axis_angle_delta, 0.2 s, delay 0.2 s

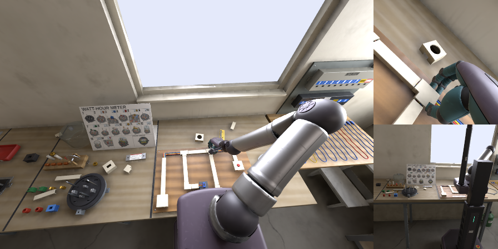R 439 -50 881, -2 7 -100, 97 25 0, 23, tips 15 25 124, 24 65 125, 6 61 125, -10 43 56, -22 42 51. Base. Head -4 51. Camera 17 147 1674, 63 -4 -77, -7 -100 0

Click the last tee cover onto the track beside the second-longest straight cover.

position: 0.0 0.0 1.0; rotation: 0.01 0.90 -0.43 0.2; gripper: 4.6; thumb: 0.0 -1.1 0.0; index: 0.0 1.1 0.0; middle: 0.0 1.6 0.0; ring: 0.0 -0.2 0.2; little: 0.0 -0.1 0.2
base: 0.0 0.0 0.0
